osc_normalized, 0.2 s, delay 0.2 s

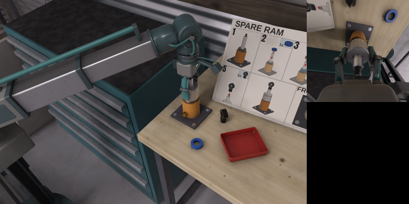R 528 662 1002, 0 0 -100, 21 -98 0, 56. Base. Camera 960 117 1646, -54 47 -70, 74 66 -13

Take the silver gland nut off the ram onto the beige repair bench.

[0.001, 0.000, 0.002, 0.000, 0.000, 0.031, 0.04, 0.000, 0.000, 0.000]
